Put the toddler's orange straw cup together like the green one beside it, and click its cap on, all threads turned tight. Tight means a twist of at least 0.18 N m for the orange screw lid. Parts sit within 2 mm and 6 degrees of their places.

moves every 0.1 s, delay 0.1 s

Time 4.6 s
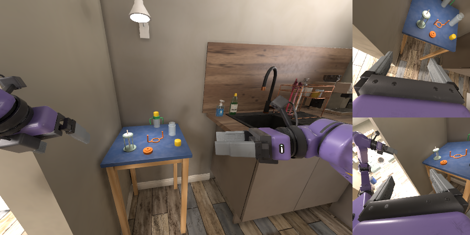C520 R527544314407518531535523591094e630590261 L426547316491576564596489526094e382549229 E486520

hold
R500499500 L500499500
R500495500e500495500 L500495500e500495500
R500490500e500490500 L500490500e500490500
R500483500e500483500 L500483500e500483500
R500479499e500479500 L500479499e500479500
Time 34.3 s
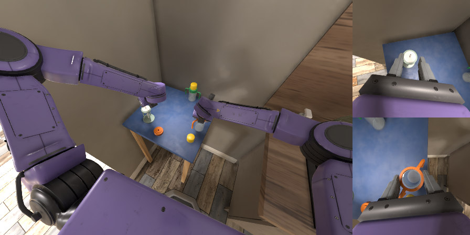C552 R539638350514589544594502467060e591563273 L459617363458574552578500562040e418530305 E522552

R500502500510501497500
R500503500509500497500
R500504500506500498500
R500506500504500499500
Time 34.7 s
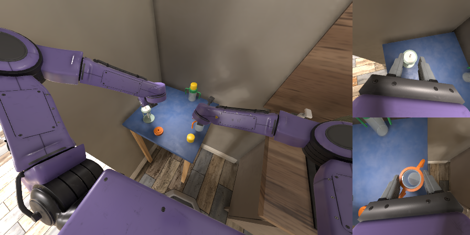C552 R539639350517583553594502466060e591563273 L459617363458574552578500562040e418530305 E522552

R500507500
R500508500
R500507500
R500505501
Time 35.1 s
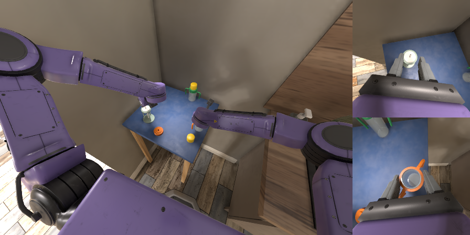C552 R539641350518581556594503466060e591564273 L459617363458574552578500562040e418530305 E522552

hold
hold
hold
R501501500500500500516
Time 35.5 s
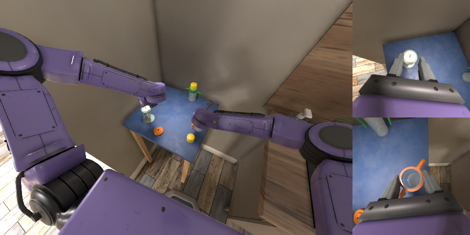C552 R539643350518581556594502466060e591565273 L459617363458574552578500562040e418530305 E522552

hold
hold
R500499500
R499494498 L499501501
R498486496 L498504502500501500500
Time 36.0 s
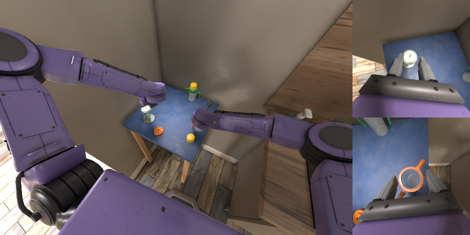C552 R539643350518581556594502466076e591565273 L459617363458574552578500562040e418530305 E522552

R497477494501499500500 L496508504500502500500
R497472492502497500500 L495511506500503500500
R500474489506493501500 L495511506501503500500
R506482485512487501500 L496509505501503500500
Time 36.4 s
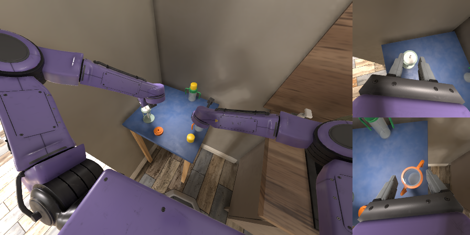C552 R538636349517580557595503468076e592561272 L458619364459574553580501561040e417532305 E522552

R512493481517481501500 L498506503
R516503477520477501500e550514466
R517510476522475501500
R516516477522475502500
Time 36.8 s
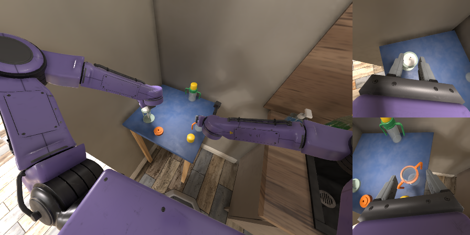C552 R541632343504569573599508488076e605560263 L457622366461574555581500558040e416533306 E522552

R514520480522475502500
R511523484522475502500
R507525491522475501500
R502525500522476501500
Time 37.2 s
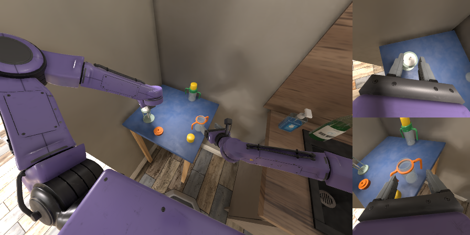C552 R546638335478547586597509521076e621574248 L457622366461574555581500558040e416533306 E522552

R498524507518480501500
R494520513513485500500
R493513513507491500500
R495506510
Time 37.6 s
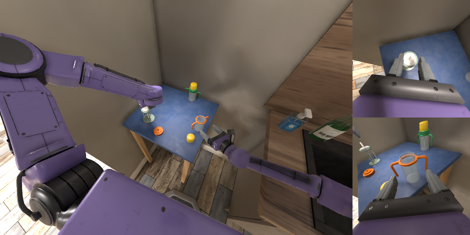C552 R546646336455527585589502546076e624593238 L456622366461574555581500558040e416533306 E522552

hold
hold
hold
R495503508501501500496 L498507503
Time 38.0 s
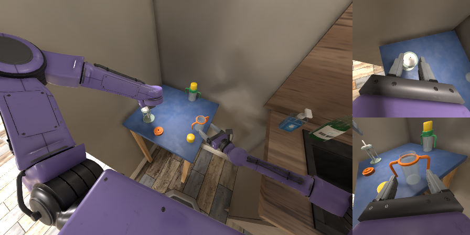C552 R545647339452525584587500549076e623596238 L457622366461574555581500558040e416533306 E522552

R490507517 L496514505499501500500
R484510527 L493523508
R482512532 L493527510
R483510529 L493525509500500499500
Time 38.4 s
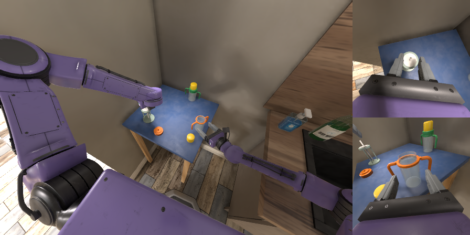C552 R542649344453524585587500549072e619599243 L455626367461574554582501558040e416535308 E522552

R487507522 L496519506
R493504512 L498510503
hold
hold
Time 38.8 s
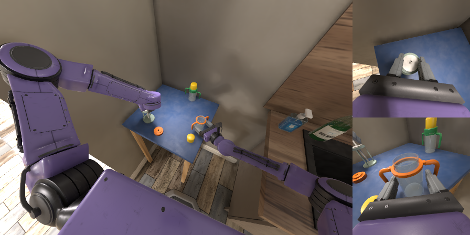C552 R537652352453524585587500549072e613602249 L454633370461575554582500558040e417539310 E522552

L500500499
hold
R500499500500500500478 L499500500500500500466
L500500500
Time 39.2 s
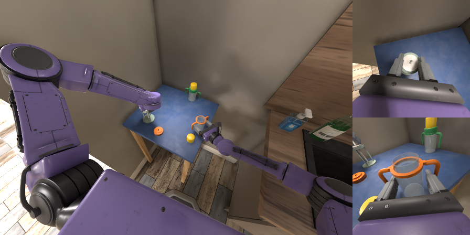C552 R537652353453524585587500549072e613602250 L454634370462575554582500558040e417539311 E522552

hold
R500500500
L500498500
L500490500
L500480500
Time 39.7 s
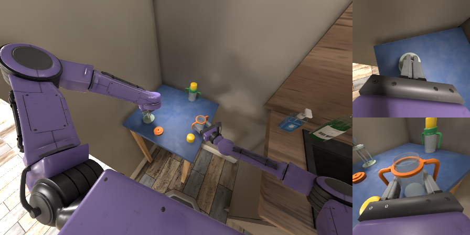C552 R537652353453524585587500549057e613602250 L454633370462575554582500558006e417539311 E522552

L500467500
L500457499
L500450500
L502449499500501500500
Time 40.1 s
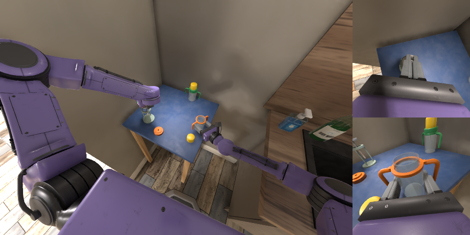C552 R537652353453524585587500549057e613602250 L454624370462575554582500558006e414535306 E522552

L509454499500507501500e494482480
L521462497500514501500e495485483
L539473494500521500500e501489491
L554483490500525500500
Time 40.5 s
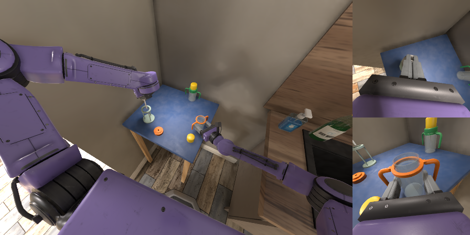C552 R537652353453524585587500549057e613602250 L456607369466575557586500552006e411529299 E522552

L564491488500527500500
L567496487500526500500
L568498486500526499500
L567499486500525499500
